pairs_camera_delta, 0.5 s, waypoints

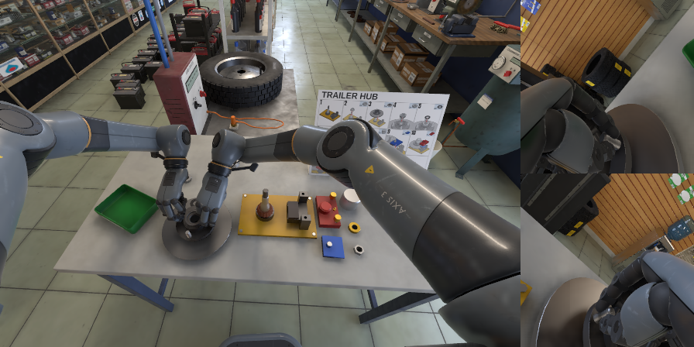R -142 131 628, -26 75 61, -18 58 -79, 0, tips 11 42 121, 25 59 125, 6 56 123, -14 43 56. L -240 118 639, 17 80 58, 18 -60 78, 0, tips 12 -42 121, 25 -59 125, 6 -56 122, -14 -43 56. Head -2 49. Camera 1481, 0 -66 -75

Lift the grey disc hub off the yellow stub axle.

R: position x=+1 y=+5 z=+1 rotation rx=+0.0 ry=+0.0 rz=-0.5 grip=+19 thumb thumb_x=+2 thumb_y=-14 thumb_z=+1 index index_x=+1 index_y=+11 index_z=+0 middle middle_x=+0 middle_y=+13 middle_z=+1 ring ring_x=+0 ring_y=-2 ring_z=+4 | L: position x=+0 y=+6 z=+1 rotation rx=+0.0 ry=-0.3 rz=+0.3 grip=+19 thumb thumb_x=+2 thumb_y=+14 thumb_z=+1 index index_x=+1 index_y=-9 index_z=+0 middle middle_x=+0 middle_y=-13 middle_z=+2 ring ring_x=+0 ring_y=+2 ring_z=+4 | head pan=+0.1 tilt=+0.0
